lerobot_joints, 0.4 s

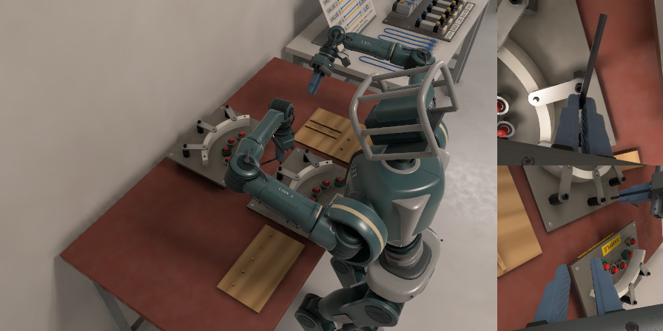R joints 111 69 -102 86 -40 84 18, 462 -297 207, 0 71 -71, 1 71 71, 24. L joints 105 9 -98 91 -75 85 -39, 421 -31 117, 0 0 -100, 88 -48 0, 5. Torso joints 382. Base. Camera -159 873 1239, 42 -53 -74, -80 -59 -3
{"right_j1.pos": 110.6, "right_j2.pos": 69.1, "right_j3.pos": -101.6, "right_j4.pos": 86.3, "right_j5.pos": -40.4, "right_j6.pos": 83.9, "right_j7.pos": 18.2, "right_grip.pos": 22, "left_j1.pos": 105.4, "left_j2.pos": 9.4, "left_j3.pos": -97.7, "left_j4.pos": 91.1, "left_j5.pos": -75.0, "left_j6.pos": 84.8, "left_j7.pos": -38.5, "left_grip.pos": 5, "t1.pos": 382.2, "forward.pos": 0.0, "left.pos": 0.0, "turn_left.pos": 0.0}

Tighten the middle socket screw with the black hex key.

{"right_j1.pos": 110.6, "right_j2.pos": 69.1, "right_j3.pos": -101.6, "right_j4.pos": 86.3, "right_j5.pos": -40.4, "right_j6.pos": 83.9, "right_j7.pos": 18.2, "right_grip.pos": 22, "left_j1.pos": 102.8, "left_j2.pos": 9.3, "left_j3.pos": -98.7, "left_j4.pos": 91.4, "left_j5.pos": -77.6, "left_j6.pos": 83.4, "left_j7.pos": -46.1, "left_grip.pos": 0, "t1.pos": 382.2, "forward.pos": -0.2, "left.pos": 0.1, "turn_left.pos": 0.0}
